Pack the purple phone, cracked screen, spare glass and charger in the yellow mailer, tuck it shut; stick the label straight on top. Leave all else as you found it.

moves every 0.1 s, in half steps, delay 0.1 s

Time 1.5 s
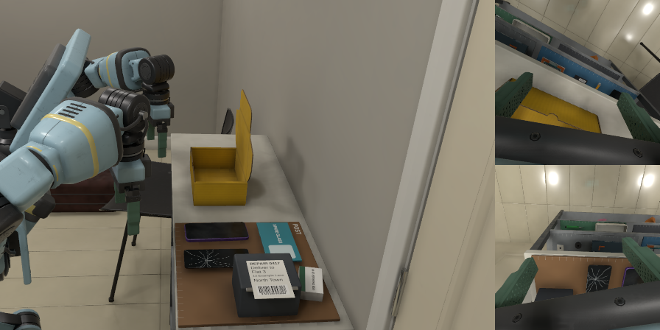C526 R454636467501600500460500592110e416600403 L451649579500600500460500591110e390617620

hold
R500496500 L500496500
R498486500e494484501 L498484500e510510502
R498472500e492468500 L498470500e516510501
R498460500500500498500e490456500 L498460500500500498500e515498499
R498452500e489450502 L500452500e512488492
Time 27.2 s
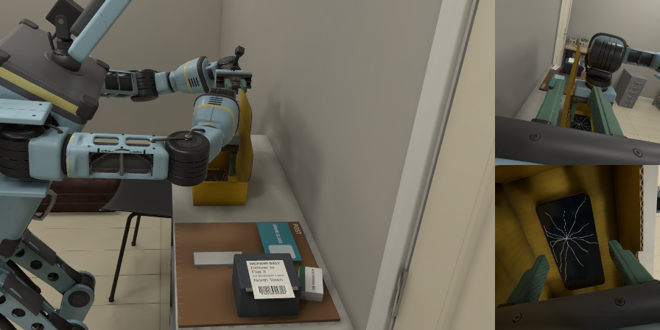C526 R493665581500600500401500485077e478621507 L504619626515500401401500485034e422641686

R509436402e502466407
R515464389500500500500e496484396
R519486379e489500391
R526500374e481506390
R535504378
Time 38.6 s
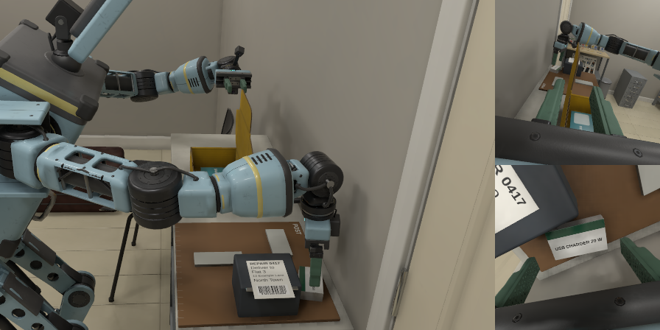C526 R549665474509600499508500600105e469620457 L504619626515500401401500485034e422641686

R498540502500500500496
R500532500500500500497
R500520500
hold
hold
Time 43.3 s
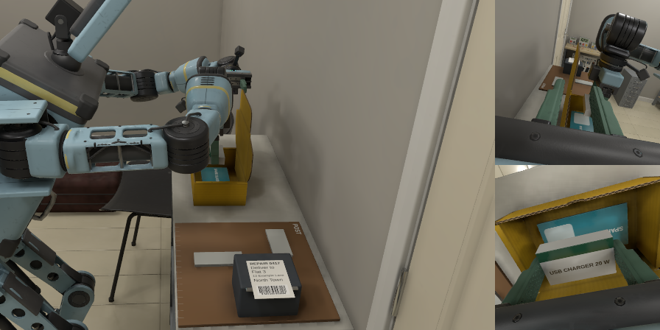C526 R491652581509600501485500599084e478612504 L504619626515500401401500485034e422641686

hold
R503508507
R508520513
R509538518
R507556517
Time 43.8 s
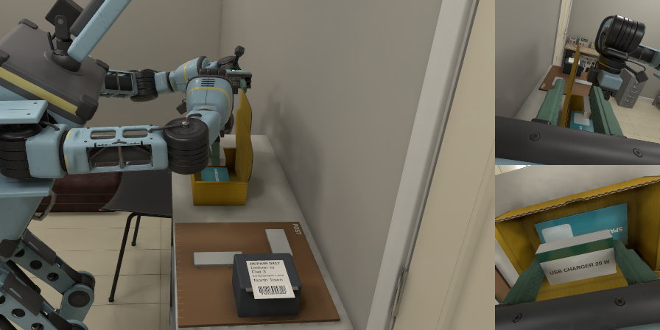C526 R492655582509600501485500599084e478615506 L504619626515500401401500485034e422641686

R504562511
R504556503
R502544500
R500532500
R500518500
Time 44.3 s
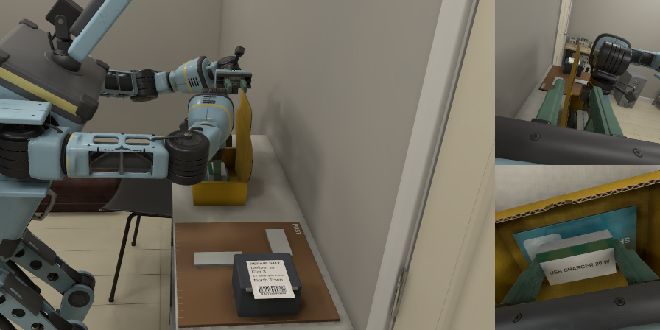C526 R493669584509600501485500599084e478622507 L504619626515501401401500485034e422641686

R500506500500500500510
hold
hold
hold
R498478498e501482494
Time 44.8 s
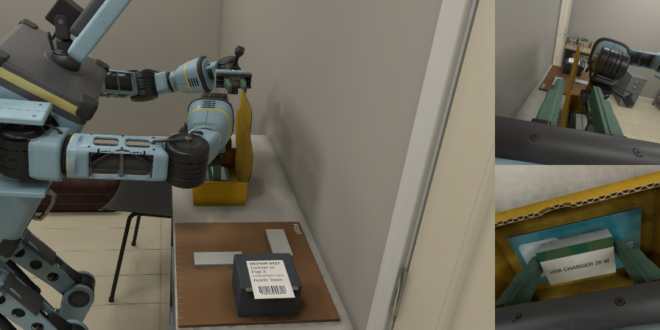C526 R493671584509600501485500599094e478623507 L504619626515500401401500485034e422641686

R499456492
R504436464
R508430436502500500500
R510430421504492499500
R512440423507480495500
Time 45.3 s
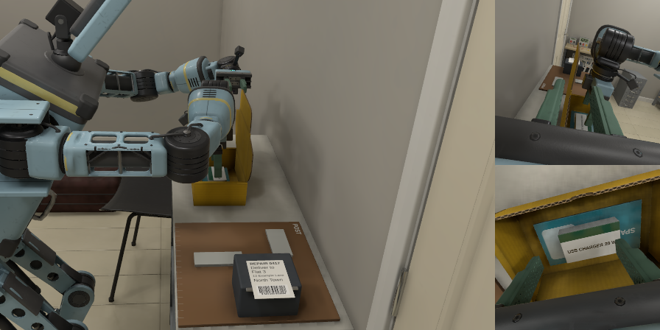C526 R494657575509600502484499599094e479615496 L504619626515500401401500485034e422641686

R512450435509466491500e493480414
R510458447514454490460
R512458451516448488460
R512462451516448486460
R510462451516448486460
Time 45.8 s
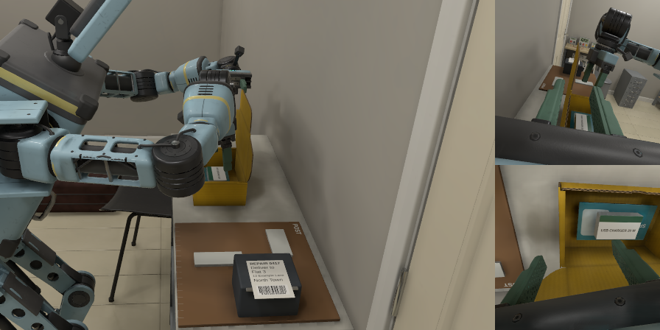C526 R497644559514597518448492585071e476613473 L504619626515500401401500485034e422641686

R510460451516448488470
R510460451516450488500
R510460451516448488500
R511462455516448486500e476506450
R516466464516448486500e478506458
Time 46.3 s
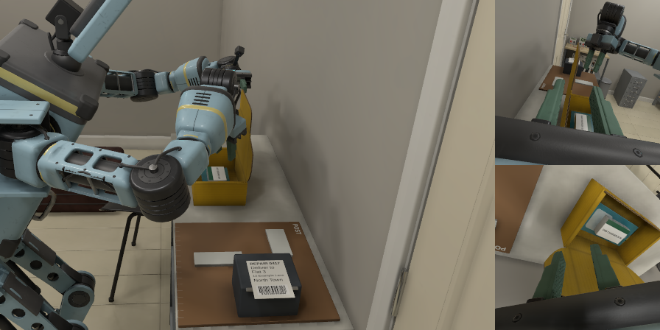C526 R499633546510592538413489549034e469616457 L504619626515500401401500485034e422641686

R522472473516450488500
R531476483516450488500
R551482498516450486500
R567490513514450488500
R564498520512460490500
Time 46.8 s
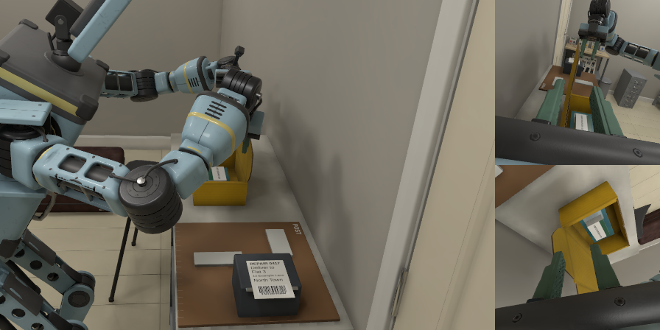C526 R508627541498584554400496503034e470618459 L503619626515501401401500485034e422641686

R549502522509472493500
R526502514505486495500
hold
hold
hold
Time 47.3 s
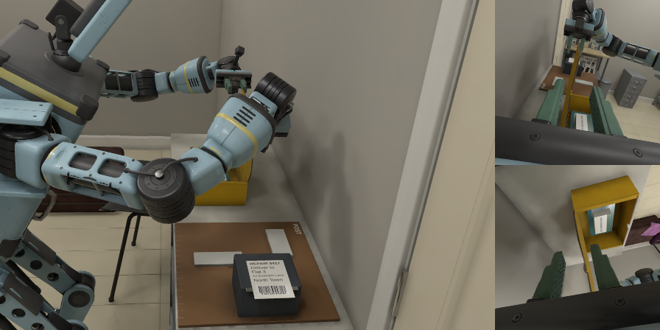C526 R517626545491582557401500484034e473619465 L504619626515501401401500485034e422641686

R502502500
R504500503 L504500503 B499499500
R507500505 L505500505500498500500 B497499499
R511500508 L509500507 B494498499
R512500512 L510500512 B492497498
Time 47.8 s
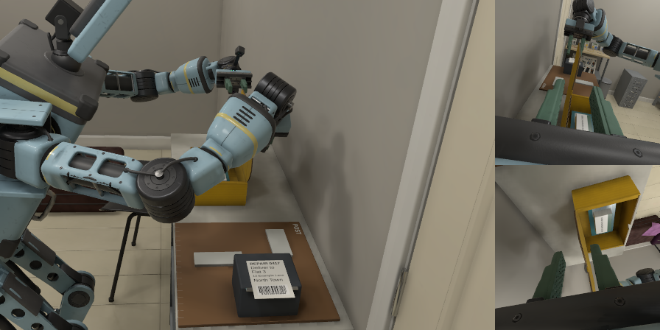C526 R517627545492582557401500485034e472619466 L504619626515501401401500485034e422641685

R516498517500498500500 L514500514 B491496497
R522500517 L518500515 B489496497
R523500520 L520500517500498500500 B488495497
R525500522 L521498521 B486495497
R525500522500498500500 L521498521500498500500 B485495496
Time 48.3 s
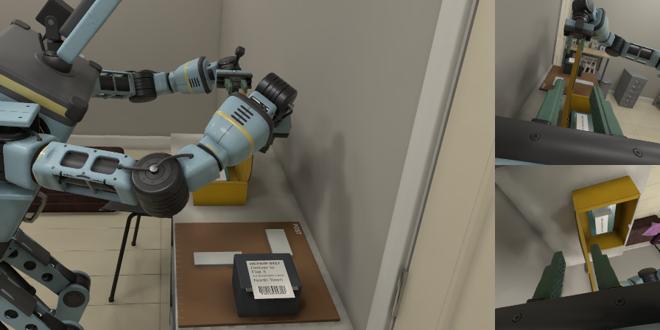C526 R517626545491582557401500485034e468617469 L504619626515500401401500485034e421639678

R527502524 L523500522 B485495496
R529500524 L523500523500498500500 B486494496
R527500524 L523500523500498500500 B486494496
R525502522500498498500 L523500521 B487495496
R524502519 L520500517500498500500 B488495497
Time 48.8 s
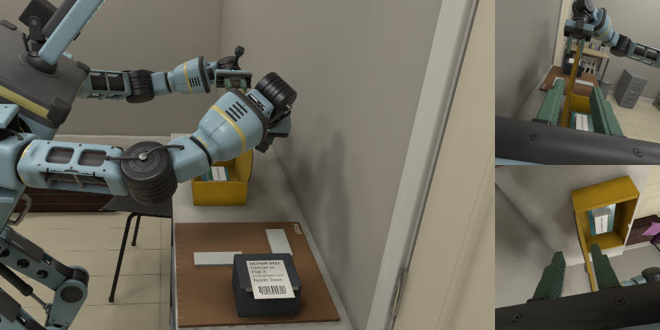C526 R517627545491582557401500485034e462614475 L504619626515500401401500485034e421636670

R522500519 L518500518 B489496497
R518502514 L516502514 B490497498
R515502512 L513500512 B492497498
R511500509500500500500 L509500509 B495498499
R507500505 B497498499
